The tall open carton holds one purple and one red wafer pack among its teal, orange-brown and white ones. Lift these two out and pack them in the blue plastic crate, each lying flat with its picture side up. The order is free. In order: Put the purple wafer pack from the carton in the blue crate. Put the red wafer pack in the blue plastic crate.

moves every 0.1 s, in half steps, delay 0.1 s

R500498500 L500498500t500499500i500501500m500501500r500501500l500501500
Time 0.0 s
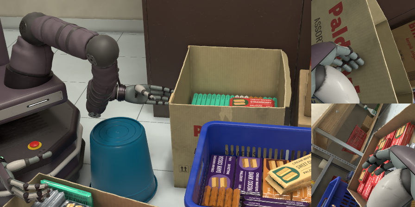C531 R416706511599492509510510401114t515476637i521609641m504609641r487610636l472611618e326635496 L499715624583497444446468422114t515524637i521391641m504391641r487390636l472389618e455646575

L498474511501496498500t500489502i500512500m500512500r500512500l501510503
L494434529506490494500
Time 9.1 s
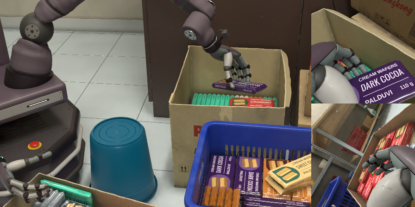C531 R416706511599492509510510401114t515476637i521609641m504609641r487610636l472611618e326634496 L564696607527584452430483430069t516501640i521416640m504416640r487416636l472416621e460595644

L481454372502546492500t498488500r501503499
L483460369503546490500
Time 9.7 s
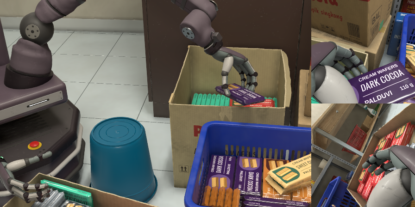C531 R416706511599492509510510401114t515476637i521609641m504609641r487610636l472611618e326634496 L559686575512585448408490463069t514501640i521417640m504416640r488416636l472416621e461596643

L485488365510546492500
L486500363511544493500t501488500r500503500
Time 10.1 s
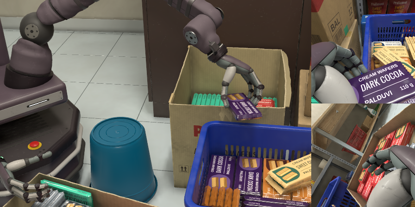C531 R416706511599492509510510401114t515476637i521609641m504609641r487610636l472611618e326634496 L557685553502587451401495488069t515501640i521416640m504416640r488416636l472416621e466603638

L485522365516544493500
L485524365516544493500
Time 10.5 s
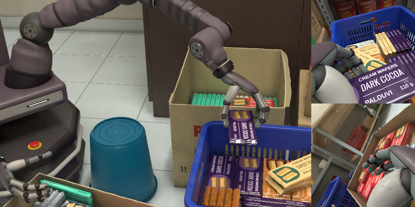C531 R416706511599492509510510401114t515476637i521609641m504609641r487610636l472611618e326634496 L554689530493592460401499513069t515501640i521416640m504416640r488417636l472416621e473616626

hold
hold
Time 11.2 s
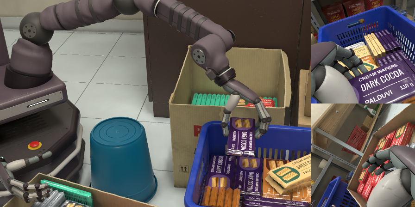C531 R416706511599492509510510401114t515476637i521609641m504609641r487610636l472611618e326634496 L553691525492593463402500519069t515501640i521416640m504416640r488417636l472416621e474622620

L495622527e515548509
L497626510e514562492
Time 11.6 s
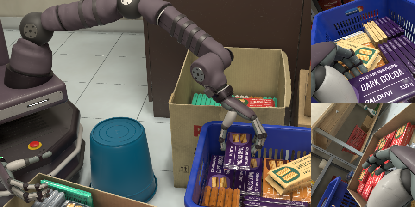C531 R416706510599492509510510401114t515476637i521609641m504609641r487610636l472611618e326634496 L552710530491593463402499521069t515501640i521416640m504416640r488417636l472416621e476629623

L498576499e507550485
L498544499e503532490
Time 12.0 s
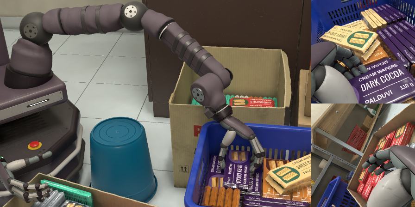C531 R416706511599492509510510401114t515476637i521609641m504609641r487610636l472611618e326634496 L552725530491593463402499521069t515501640i521416640m504416640r488417636l472416621e478637621

hold
hold
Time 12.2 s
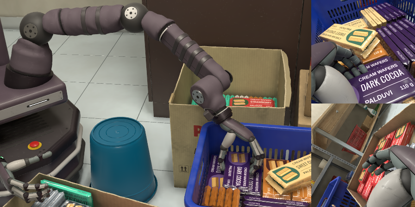C531 R416706511599492509510510401114t515476637i521609641m504609641r487610636l472611618e326634496 L552726530492593463402500521069t515501640i521416640m504416640r488417636l472416621e478638621

hold
Lt500494500i500503500m500502500r500501500
L499494502t500499500i500500501m500501500r500500501
L499492502t500502500i500498500m500498500r500498500l500498500
L499484502t500504500i500496500m500496500r500496500l500495500
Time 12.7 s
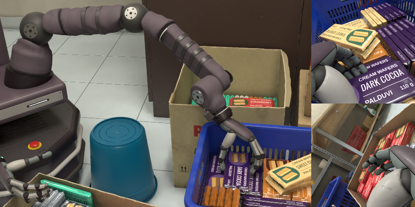C531 R416706511599492509510510401114t515476637i521609641m504609641r487610636l472611618e326634496 L552726530492593463402500521070t515501640i521416641m504416641r487416636l472416621e478638621

L500456500t500510500i500490500m500489500r500490500l500489500
L502424501t500512500i500489500m500489500r500488500l500486500
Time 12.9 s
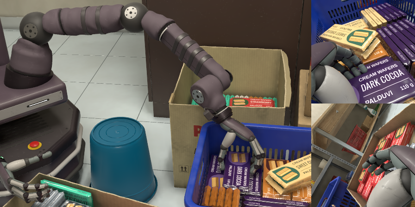C531 R416706511599492509510510401114t515476637i521609641m504609641r487610636l472611618e326634496 L552726531492593463402500521074t515503640i521414641m504414641r487414636l472414621e478638621

L506396506497498498500t500507500
L512382514496494495500i500497500m500498500
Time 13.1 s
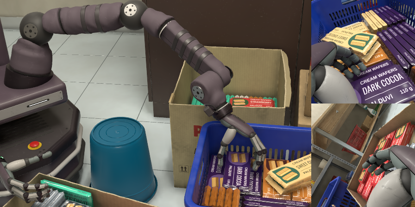C531 R416706511599492509510510401114t515476637i521609641m504609641r487610636l472611618e326634496 L553721530492593463402500521090t515511640i521406641m504406641r487406637l472405621e478635622

L524374526492488493500t500499500r500500499e482420522
L533372538489482491500l501500500
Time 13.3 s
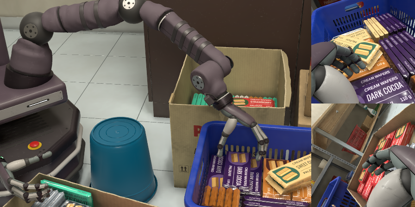C531 R416706511599492509510510401114t515476637i521609641m504609641r487610636l472611618e326634496 L554712531493592462402501520095t515513640i521403641m504403641r487403636l472400621e477629624

L542380558487474490500i500501500
L541396579485468491500
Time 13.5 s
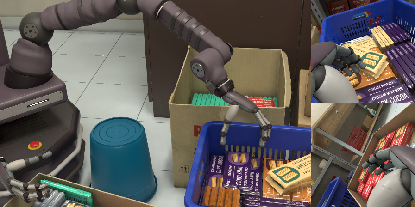C531 R416706511599492509510510401114t515476637i521609641m504609641r487610636l472611618e326634496 L556701534497591459401504515095t515513640i521403641m504404641r487403636l472400621e475622626

L538430604486460496500
L532464625487456499500
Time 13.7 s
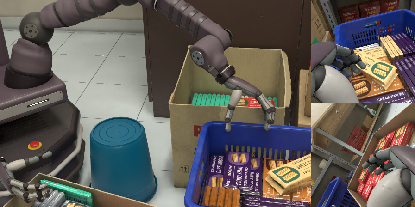C531 R416706511599492509510510401114t515476637i521609641m504609641r487610636l472611618e326634496 L560692539503590456400507507094t515513640i521404641m504404641r487403635l473400621e473615629

L525494637489454503500
L522512642491456504500
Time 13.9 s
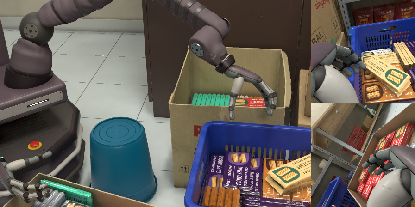C531 R416706511599492509510510401114t515476637i521609641m504609641r487610636l472611618e326634496 L564688548509588453400508494094t515513640i521404641m504404641r487403635l473400621e470609632

L519520642491456507500
L519522642491454507500
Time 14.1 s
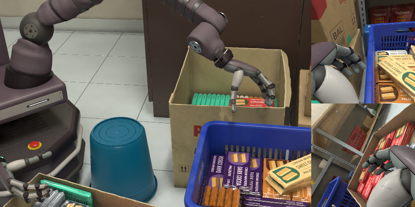C531 R416706511599492509510510401114t515476637i521609641m504609641r487610636l472611618e326634496 L566688560515586452402506481094t515513640i521404641m504404641r487403635l473400621e467604634

L518522641491454507500
L519522640491454507500e485478502
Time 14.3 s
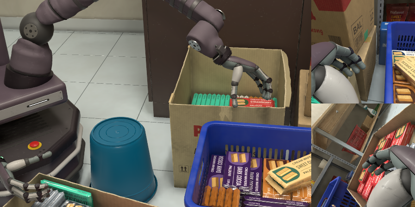C531 R416706511599492509510510401114t515476637i521609641m504609641r487610636l472611618e326634496 L568691572519585451405504469094t515513640i521404641m504404641r487403635l473400621e466601636

L519522640491456507500e490486505
L519522640492456505500e495492509
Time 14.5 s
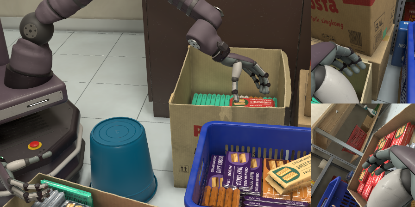C531 R416706511599492509510510401114t515476637i521609641m504609641r487610636l472611618e326634496 L570693584524584452410501456094t515513640i521404641m504404641r487403635l473400621e464599636

L518522641492454505500e500500516
L518522641492454505500e503504518
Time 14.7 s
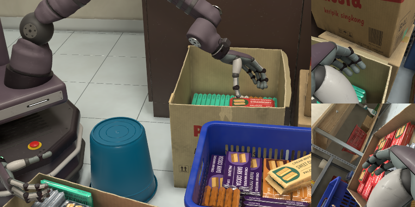C531 R416706511599492509510510401114t515476637i521609641m504609641r487610636l472611618e326634496 L571695595529584453416498445094t515513640i521404641m504404641r487403635l473400621e463598637

L520522641490454505500e505510522
L520524638490456505500e509516524
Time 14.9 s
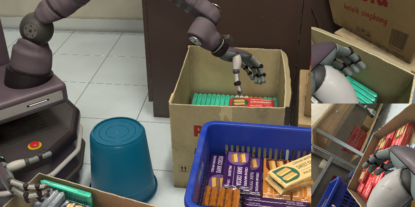C531 R416706511599492509510510401114t515476637i521609641m504609641r487610636l472611618e326634496 L573697607534583455424496435094t515513640i521404641m504404641r487403635l473400621e464598639

L517528639492456505500e513522524
L515534638497456505500
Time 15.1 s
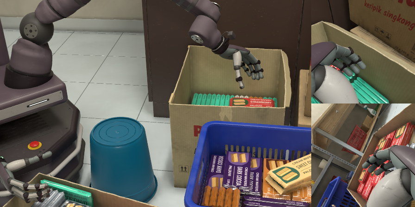C531 R416706511599492509510510401114t515476637i521609641m504609641r487610636l472611618e326634496 L575699619538582457433492426094t515513640i521404641m504404641r487403635l473400621e464599641

L512546631500458504500
L508558626504460505500
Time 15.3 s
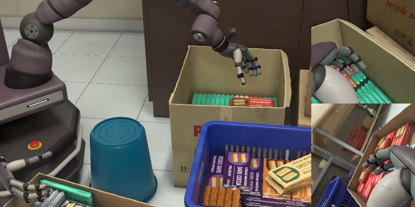C531 R416706511599492509510510401114t515476637i521609641m504609641r487610636l472611618e326634496 L577702630542582461443490418094t515513640i521404641m504404641r487403635l473400621e465601643

L504570617507462504500
L500580609512464503500
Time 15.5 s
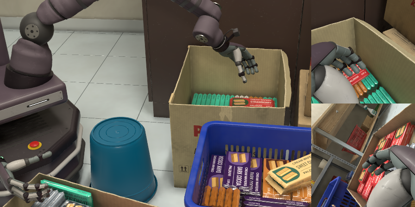C531 R416706511599492509510510401114t515476637i521609641m504609641r487610636l472611618e326634496 L578706641545583466454489412094t515513640i521404641m504404641r487403635l473400621e467605644

L494592599517468503500
L492602591521472503500
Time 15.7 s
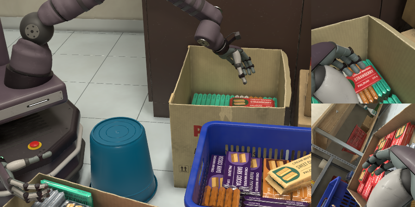C531 R416706511599492509510510401114t515476637i521609641m504609641r487610636l472611618e326634496 L578713651547584473463491407094t515513640i521404641m504404641r487403635l473400621e470609643

L492606584523474504500e538596460
L490604578523476504500
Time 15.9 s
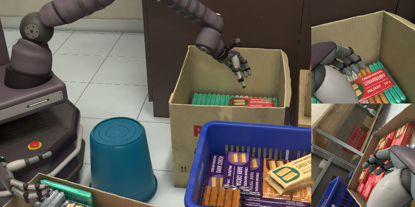C531 R416706511599492509510510401114t515476637i521609641m504609641r487610636l472611618e326634496 L578721659548586482471496404094t515513640i521404641m504404641r487403635l473400621e473615641

L492572556517482503500
L494538529
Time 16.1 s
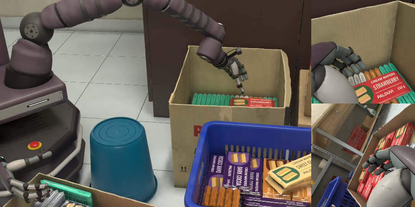C531 R416706511599492509510510401114t515476637i521609641m504609641r487610636l472611618e326634496 L577731667547588491478501402094t515513640i521404641m504404641r487403635l473400621e476624638

hold
hold
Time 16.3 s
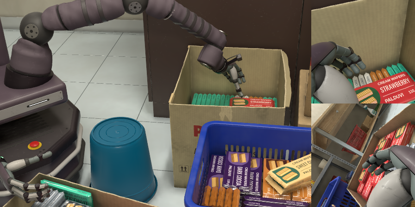C531 R416706511599492509510510401114t515476637i521609641m504609641r487610636l472611618e326634496 L576736671547588496482505402094t515513640i521404641m504404641r487403635l473400621e477629637

hold
L527524502501500498500t500499500i500499500r500502500l500502500
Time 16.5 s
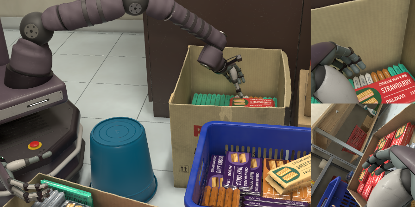C531 R416706511599492509510510401114t515476637i521609641m504609641r487610636l472611618e326634496 L576736671547588496483505402094t515513640i521404641m504404641r487403635l473400621e478629637

L552550506t500496501i500502500m500501500
L569576509502500497500t500498500m500502500
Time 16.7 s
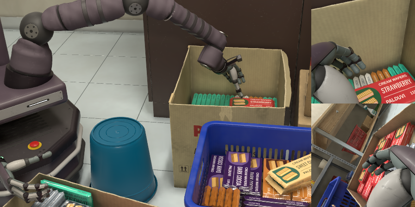C531 R416706511599492509510510401114t515476637i521609641m504609641r487610636l472611618e326634496 L577736671547588497483506402094t515513640i521404641m504404641r487404635l473401621e478630637

L567578510t500496501
L545574506500502496500t500500499
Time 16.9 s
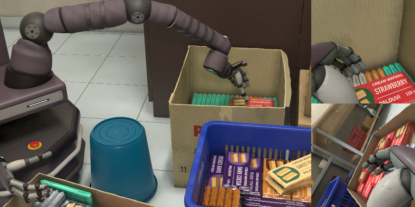C531 R416706511599492509510510401114t515476637i521609641m504609641r487610636l472611618e326634496 L583742672547588497483506402090t515510640i521405641m504405641r487405635l473402621e479641640

L523566504t500497500i500502500m500501500
L508544502t500503499i500499500
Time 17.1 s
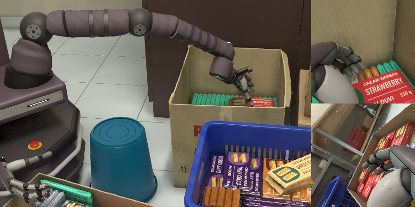C531 R416706511599492509510510401114t515476637i521609641m504609641r487610636l472611618e326634496 L588749672548588497482507402088t515509641i521406641m504405641r487405635l473402621e480653643

Lt500502500i500499500
Li500499500
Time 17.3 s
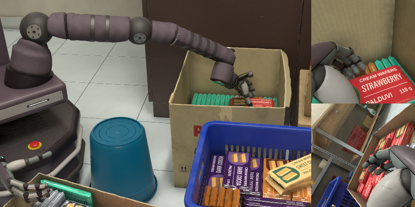C531 R416706511599492509510510401114t515476637i521609641m504609641r487610636l472611618e326634496 L589754672548588497482507402087t515509640i521406641m504406641r487405635l473402621e479660644

Lm500499500
hold
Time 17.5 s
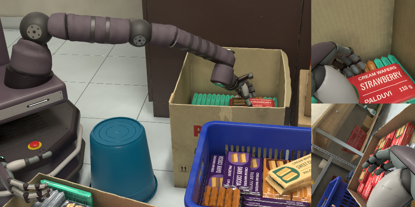C531 R416706511599492509510510401114t515476637i521609641m504609641r487610636l472611618e326634496 L589755672549587497482507402090t515511640i521405641m504406641r487405635l473402621e479661644

hold
Lt500496500i500504500m500505500r500506500l500504500
hold
Li500504500m500505500r500505500l500504500
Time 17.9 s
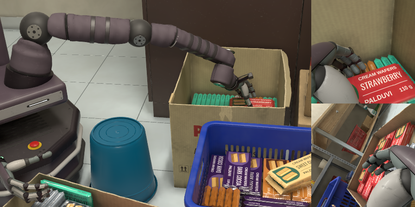C531 R416706511599492509510510401114t515476637i521609641m504609641r487610636l472611618e326634496 L589755672549587497482507402089t515510640i521406641m504406641r487406635l473403621e479661644

Lt500497500i500504500m500505500r500505500l500504500
Lt500497500i500504500m500505500r500505500l500504500
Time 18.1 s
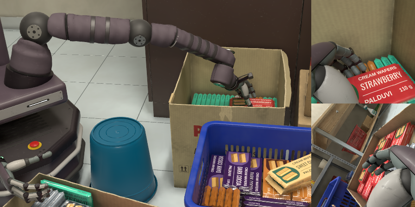C531 R416706511599492509510510401114t515476637i521609641m504609641r487610636l472611618e326634496 L589755672549587497482507402082t515507640i521409641m504410641r487411635l473406621e479661644

Lt500497500i500505500m500505500r500505500l500504500
Lt500497500i500505500m500505500r500505500l500504500
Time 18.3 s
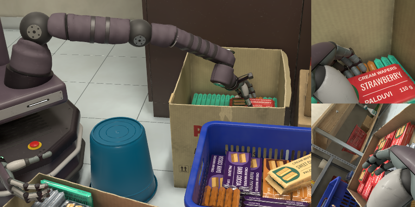C531 R416706511599492509510510401114t515476637i521609641m504609641r487610636l472611618e326634496 L589755672549587497482507402078t515506640i521412641m504413641r487414635l473409621e479661644

Lt499501500i500505500m500500499r500500501l500504500
Li500505500m500499500r500499500l500504500
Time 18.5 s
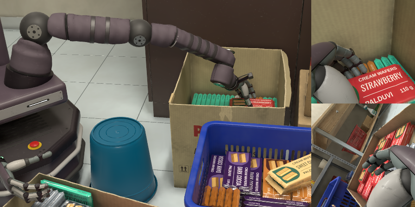C531 R416706511599492509510510401114t515476637i521609641m504609641r487610636l472611618e326634496 L589755672549587497482507402075t516505640i521415641m504415641r487416636l473411621e479661644

Lt500497500i500501499m500501499r500501500l500505500
Lt500490501i500502500m500504500r500501500
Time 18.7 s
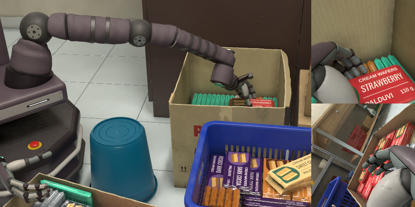C531 R416706511599492509510510401114t515476637i521609641m504609641r487610636l472611618e326634496 L589755672549587497482507402076t515507640i521417641m504415640r487415636l473415621e479661644

Lt501485501i499505499m500505499r500502500
L496480500r500502500
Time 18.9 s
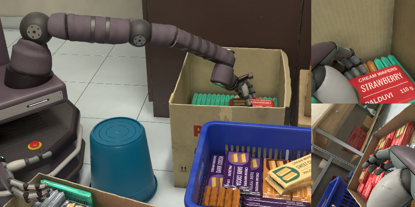C531 R416706511599492509510510401114t515476637i521609641m504609641r487610636l472611618e326634496 L589755672549587497482507402073t515505640i521416641m504416640r487416636l473417621e479661644

L490448501t500487500i499507499m500505499
L484414495496502500500i500507499r500502500
